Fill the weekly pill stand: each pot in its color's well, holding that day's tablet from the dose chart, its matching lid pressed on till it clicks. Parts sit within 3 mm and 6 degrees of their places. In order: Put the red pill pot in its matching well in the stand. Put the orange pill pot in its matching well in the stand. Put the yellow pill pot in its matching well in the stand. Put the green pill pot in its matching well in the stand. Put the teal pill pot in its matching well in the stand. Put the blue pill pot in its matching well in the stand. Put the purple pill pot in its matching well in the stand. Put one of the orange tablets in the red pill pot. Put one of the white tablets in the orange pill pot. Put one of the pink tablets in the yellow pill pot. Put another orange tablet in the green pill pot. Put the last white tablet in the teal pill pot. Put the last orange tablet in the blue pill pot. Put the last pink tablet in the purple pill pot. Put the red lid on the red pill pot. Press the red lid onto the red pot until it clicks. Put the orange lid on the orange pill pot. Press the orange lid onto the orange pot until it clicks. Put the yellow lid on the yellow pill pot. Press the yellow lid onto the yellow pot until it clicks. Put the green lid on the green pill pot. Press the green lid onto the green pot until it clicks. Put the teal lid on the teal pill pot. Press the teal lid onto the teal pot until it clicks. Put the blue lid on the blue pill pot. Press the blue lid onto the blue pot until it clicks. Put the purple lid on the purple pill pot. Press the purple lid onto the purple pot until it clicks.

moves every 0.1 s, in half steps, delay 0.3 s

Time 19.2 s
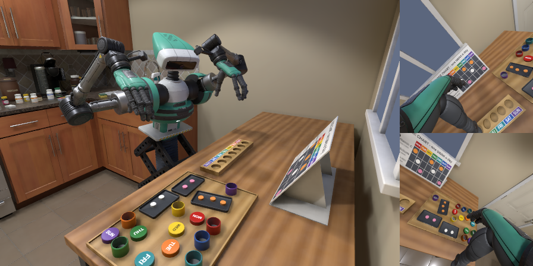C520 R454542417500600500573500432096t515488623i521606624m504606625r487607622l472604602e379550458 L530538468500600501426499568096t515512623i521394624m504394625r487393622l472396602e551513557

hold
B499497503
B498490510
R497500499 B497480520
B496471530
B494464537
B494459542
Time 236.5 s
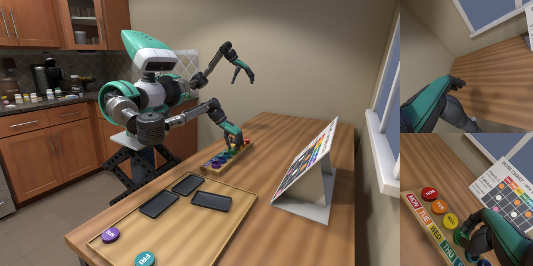C520 R540601485501600500597499476012t515534623i523560624m506561624r490540566l479539559e460557424 L565537584500600500400500501096t515512623i521394624m504394625r487393622l472396602e501541640

Ri501506502
Rt500492502
R499530498t500491502i501506502m500505502
R499520498t500490502i501507502
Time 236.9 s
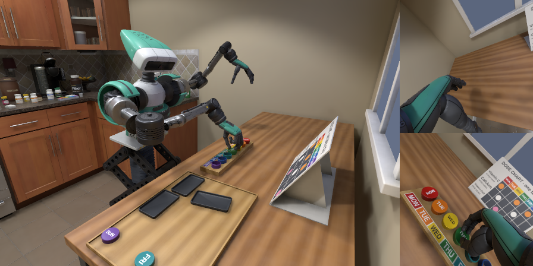C520 R540601485502600500597498476012t515534623i523561624m506562624r490540566l479539559e460557425 L564538584500600500400500501096t515512623i521394624m504394625r487393622l472396602e501541640

R499508498t500489503i501508502m500505503
R499496498i501508502m500505503
R498484497t499487502i501511502m500508502
R490476480t500491499i500514500m500514500
R480474461t500491499m500513499
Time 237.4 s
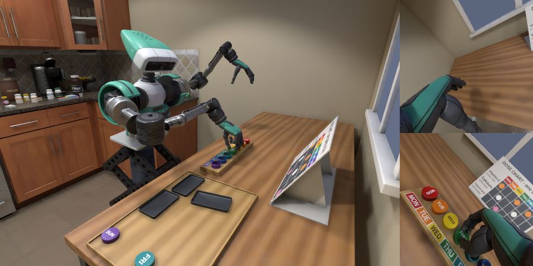C520 R540601485501600500597499477016t515531624i524562625m506563625r490540566l479539559e460557425 L565538584500600500400500501096t515512623i521394624m504394625r487393622l472396602e501541640

R467484433m500509499e445488457
R458492415i499502499m500503499e426490450
R453498407e411494449
R452498405
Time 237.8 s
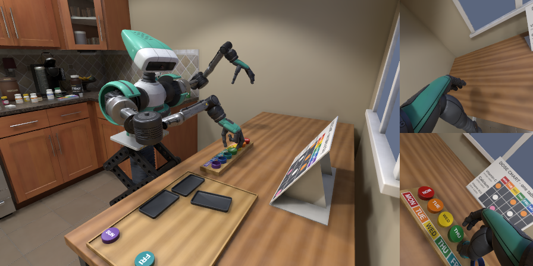C520 R538597480500600500597500476045t515518625i524578626m506576626r490540566l479539559e457556422 L565538584500600500400500501096t515512623i521394624m504394625r487393622l472396602e501541639

R454500404
R454500404
R455500406
R455500406
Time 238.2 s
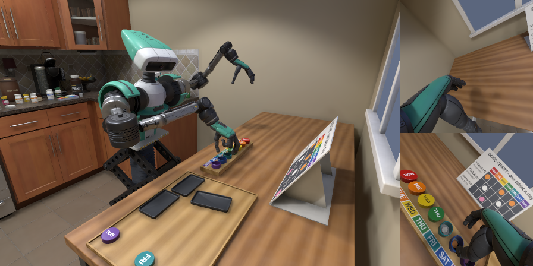C520 R528595461500600500597500476050t515514625i523580625m506579625r490540566l479539559e438554411 L565538584500600500400500501096t515512623i521394624m504394625r487393622l472396602e501541639

R452500405
R452500405
R453502407
R455502406
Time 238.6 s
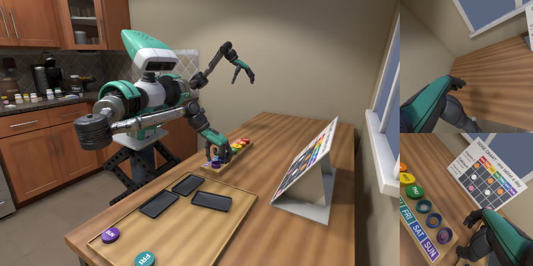C520 R518596440500600500597500476050t515514625i523580625m506579625r490540566l479539559e418553406 L565538584500600500400500501096t515512623i521394624m504394625r487393622l472396602e501541640

R455502406
R454504404
R454504404
R453504407
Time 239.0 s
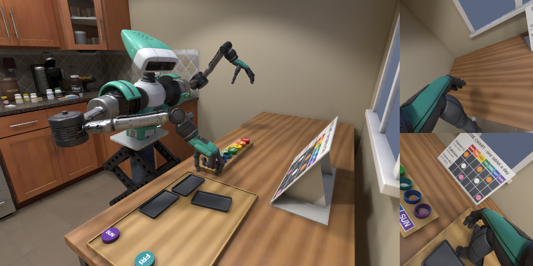C520 R507596419500600500597500476050t515514625i523580625m506579625r490540566l479539559e400551407 L565538584500600500400500501096t515512623i521394624m504394625r487393622l472396602e501541640

R453506407
R455506406
R455506406
R455506406
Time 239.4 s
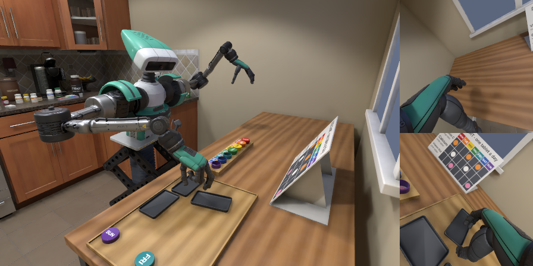C520 R497597399500600500597500476050t515514625i523580625m506579625r490540566l479539559e389549410 L565538584500600500400500501096t515512623i521394624m504394625r487393622l472396602e501541640

R455508406500498500500
R453508407
R453508407
R456506407
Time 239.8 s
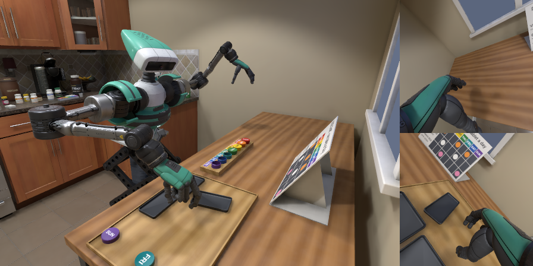C520 R487598378500600500597500476050t515514625i523580625m506579625r490540566l479539559e384547411 L565538584500600500400500501096t515512623i521394624m504394625r487393622l472396602e501541640

R458506411
R460508417
R466506434
R477504456
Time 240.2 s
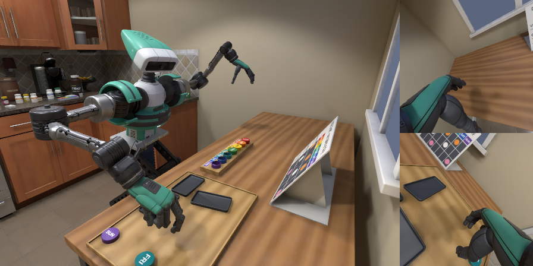C520 R476600357500600501597500477050t515514625i523580625m506579625r490540566l479539559e386548411 L565538584500600500400500501096t515512623i521394624m504394625r487393622l472396602e501541640

R491500478
hold
R500498500
R498500501499500498500
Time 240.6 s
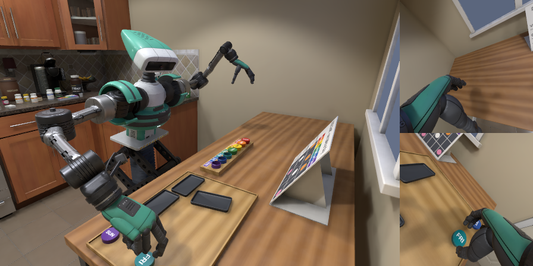C520 R469601343500600501597500477050t515514625i523580625m506579625r490540566l479539559e391550409 L565538584500600500400500501096t515512623i521394624m504394625r487393622l472396602e501541640

hold
R500500500
hold
hold
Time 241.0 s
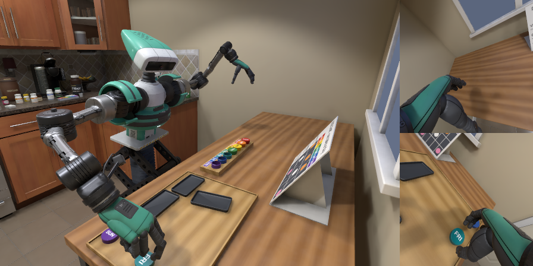C520 R469601342500600500597500477050t515514625i523580625m506579625r490540566l479539559e391550409 L565538584500600500400500501096t515512623i521394624m504394625r487393622l472396602e501541640

hold
R502514503
R506528506
R505534504
R501532502t500504500i500497500m500497500
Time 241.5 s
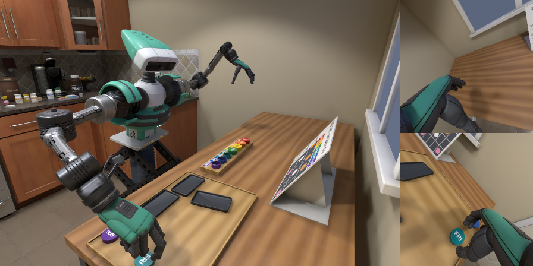C520 R469601342500600500597500477050t515514625i523580625m506579625r490540566l479539559e391550409 L565538584500600500400500501096t515512623i521394624m504394625r487393622l472396602e501541639

R500522500t500510500i500492500m500492500
R500514500t500512500i500488500m500488500
R500506500t500502499i500498500m500499500
Rt500507498i500501500m500499499r500500499l500500499
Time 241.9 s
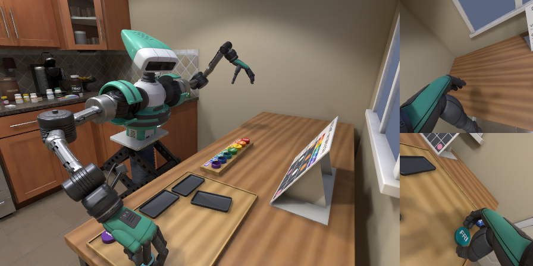C520 R469608342500600500597500477047t515516625i523578625m506578625r490540566l479539559e392551409 L565538584500600500400500501096t515512623i521394624m504394625r487393622l472396602e501541639

Rt501513497i500499499m500497498r500500497l500500497
Rt502516497i500495499m500494498l501500497
R500500500r500500497
R501478502t501515497i499494499m500493498r500500497l501501498
